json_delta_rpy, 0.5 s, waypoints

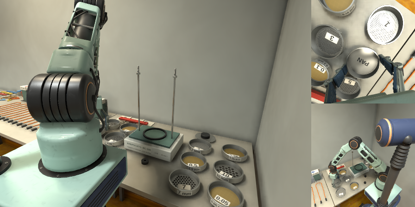R 448 287 40, 0 0 -100, -62 79 0, 108. Base. Camera -240 -299 465, 90 31 -31, 33 -94 2

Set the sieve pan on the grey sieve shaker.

{"arm": {"position": {"x": -26.5, "y": -79.4, "z": 47.4}, "rotation": {"roll": 0.2, "pitch": 0.3, "yaw": 0.0}, "grip": 0.69}, "base": {"forward": 0.2, "left": -0.1, "turn_left": 0.0}}
